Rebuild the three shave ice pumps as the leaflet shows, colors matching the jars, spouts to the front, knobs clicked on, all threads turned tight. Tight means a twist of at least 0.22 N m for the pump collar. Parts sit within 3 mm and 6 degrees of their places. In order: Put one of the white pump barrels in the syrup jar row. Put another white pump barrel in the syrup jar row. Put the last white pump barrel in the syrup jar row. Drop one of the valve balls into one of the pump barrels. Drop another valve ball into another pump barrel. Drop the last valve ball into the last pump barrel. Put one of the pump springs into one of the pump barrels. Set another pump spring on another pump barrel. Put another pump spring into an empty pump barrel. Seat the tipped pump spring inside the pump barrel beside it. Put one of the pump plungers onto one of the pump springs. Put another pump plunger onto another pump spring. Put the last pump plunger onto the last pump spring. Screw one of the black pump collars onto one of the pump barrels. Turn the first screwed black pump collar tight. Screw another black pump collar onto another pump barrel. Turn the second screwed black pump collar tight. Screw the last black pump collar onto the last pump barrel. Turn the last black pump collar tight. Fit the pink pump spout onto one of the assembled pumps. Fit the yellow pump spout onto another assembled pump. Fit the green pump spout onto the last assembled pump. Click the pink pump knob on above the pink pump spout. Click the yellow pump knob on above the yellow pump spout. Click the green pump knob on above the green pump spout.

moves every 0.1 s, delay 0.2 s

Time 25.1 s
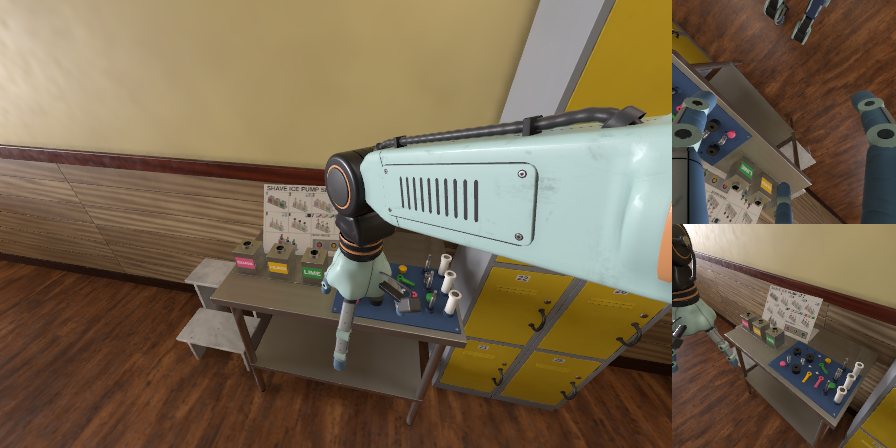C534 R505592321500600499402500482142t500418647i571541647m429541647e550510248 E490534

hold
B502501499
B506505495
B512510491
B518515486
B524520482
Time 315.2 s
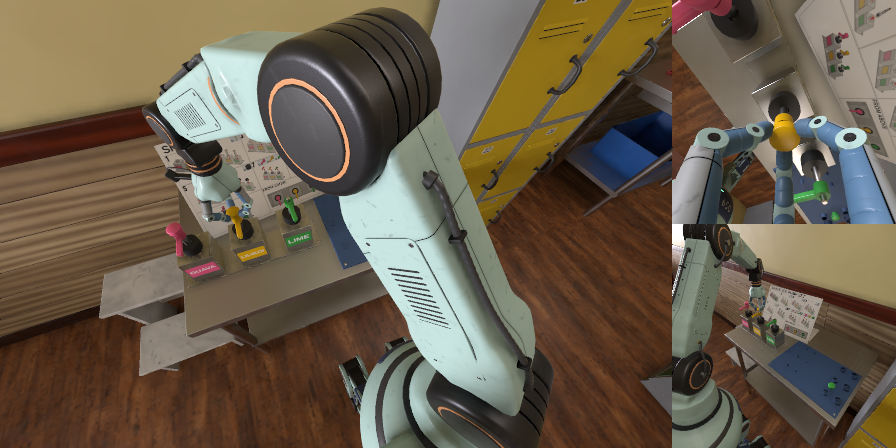C557 R435624343500600500557500582024t500479645i519510646m484510646e501526297 E479557

hold
Ri501501500
Rt500499501i501501501m496502501
R500499500t500495501i503503501m493503501
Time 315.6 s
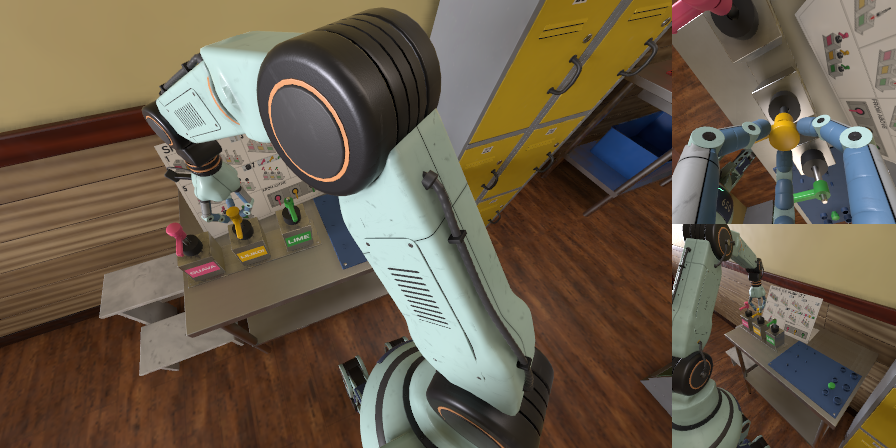C557 R435624343500600500557500582031t500476645i523511645m482512645e500526297 E479557

R501490500t500494502i503503501m493503502
R505481501500499500500
R520480506500494500500m497502501
R535485511500488500500t500499500i501501500m498501500
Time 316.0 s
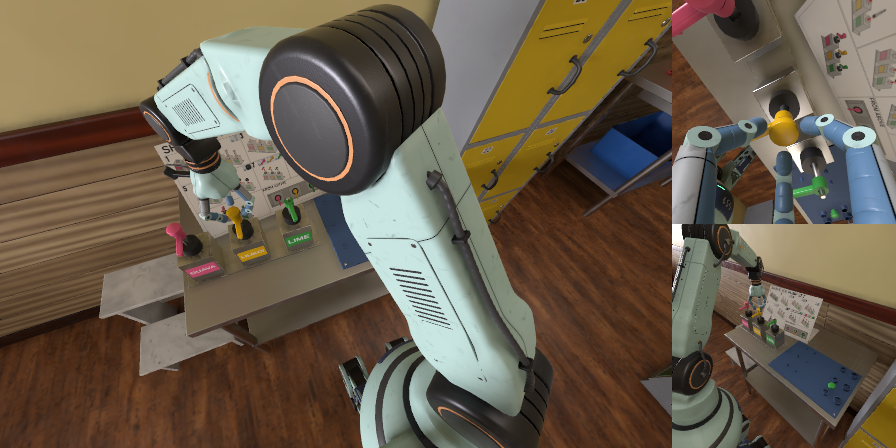C557 R436621343500600500557500582041t500471646i525514646m476514646e501526297 E479557

R545494513500485500500i501501500
R549503514500485500500
R549508515499485499500
R549511515500484499500
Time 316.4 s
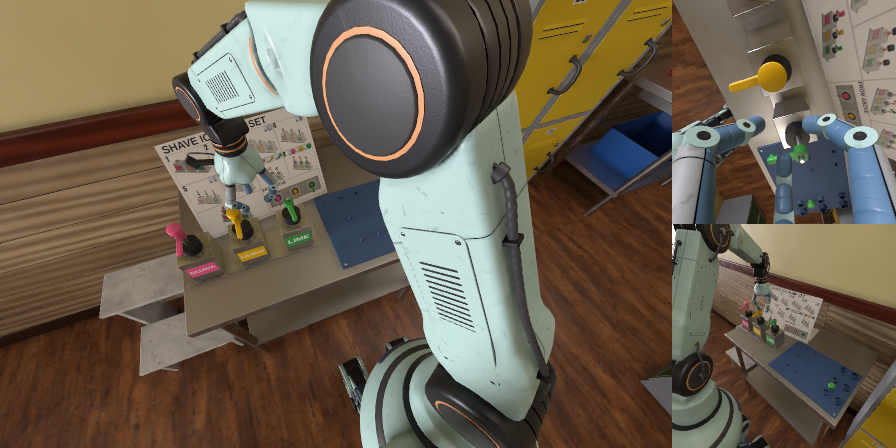C557 R451617348499600500541500591045t500470646i526515647m473516647e510519295 E479557

R548512515500484499500
R548513514500484499500
R548513514500484499500
R547513514500485499500
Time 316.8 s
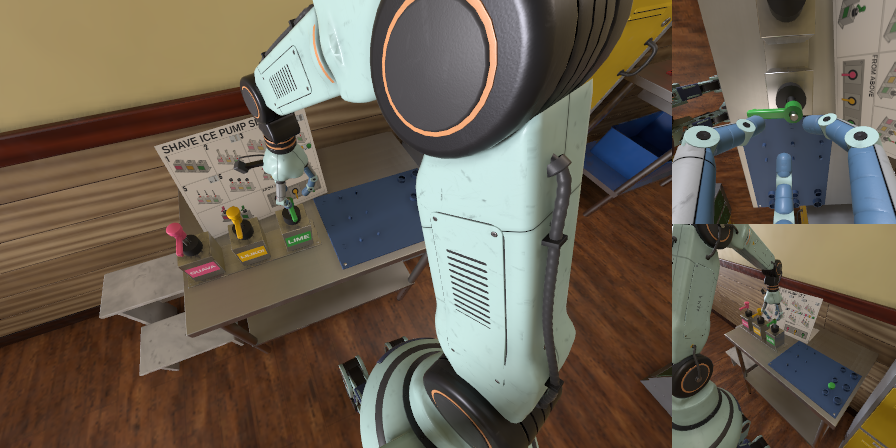C557 R473621355500600499518501598045t500469646i527515647m473516647e519516295 E479557

R548514515500485500500
R548513515500484500500
R548513515501484499500
R548513514501485499500
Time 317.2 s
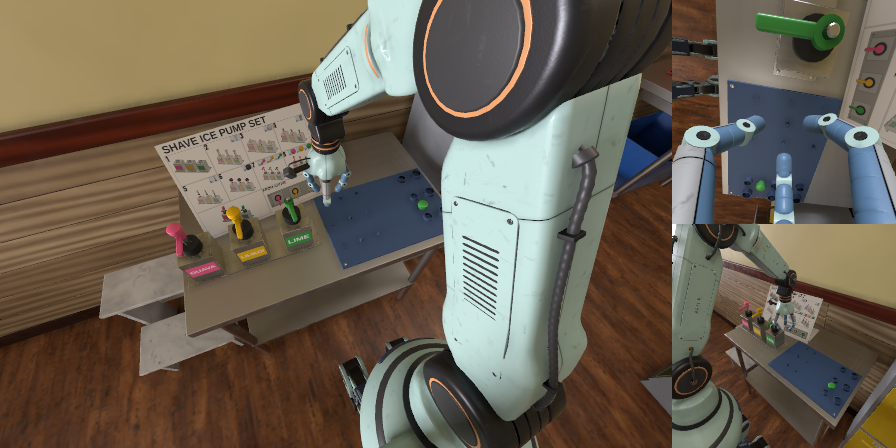C557 R494627362499600499495501600045t500469646i527515647m473516647e526515297 E479557

R548513515500484499500
R548513515500484499500
R548514515500484499500
R548513514500484499500
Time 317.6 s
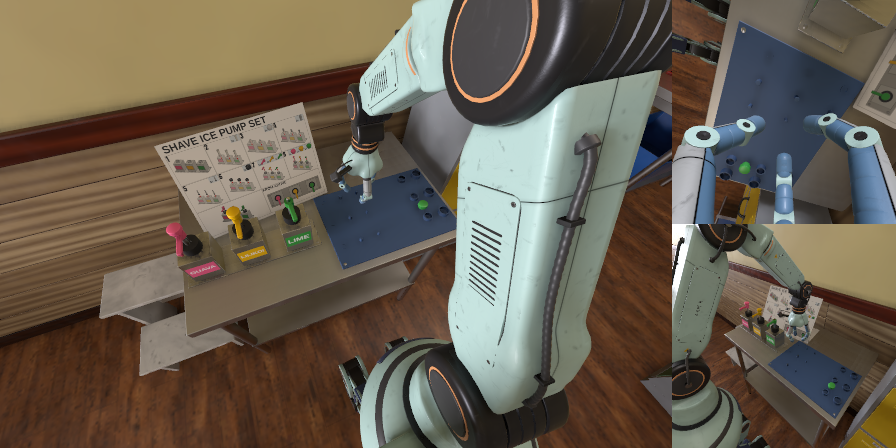C557 R515633368500600499471500596045t500469646i527515647m473516647e532516301 E479557

R548513514500485499500
R548513515501485499500
R548515515501484499500
R547515514500484500500
